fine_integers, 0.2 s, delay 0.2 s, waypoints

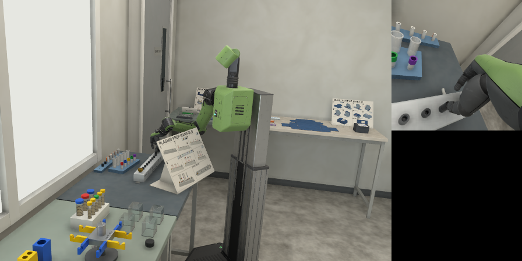R 357 -405 99, 2 -6 -100, 27 -96 7, 14, tips 15 26 124, 15 68 126, 6 43 74, -10 41 66. Base. Camera 1048 1674 803, -41 -87 -25, -91 41 6
35653,-40477,9915,30472,4206,160,1435,1496,2605,12419,1505,6759,12570,590,4320,7371,-1007,4050,6591,0,0,0

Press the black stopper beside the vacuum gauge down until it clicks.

35420,-41104,8760,30554,3778,81,1408,1509,2569,12420,1484,6765,12533,569,4346,7415,-1005,4025,6548,-3,0,0
